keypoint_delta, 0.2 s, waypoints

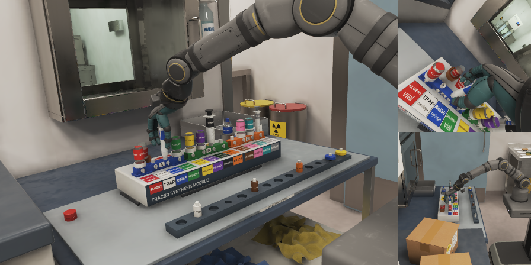R -110 232 838, 0 100 0, -61 0 79, 38, tips 13 13 104, 20 64 105, 5 64 105. Base. Camera 1145, -2 25 97, 100 7 0

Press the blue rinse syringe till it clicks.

R506488501498500502502500494t500501500i500499500m500500500 B500501500
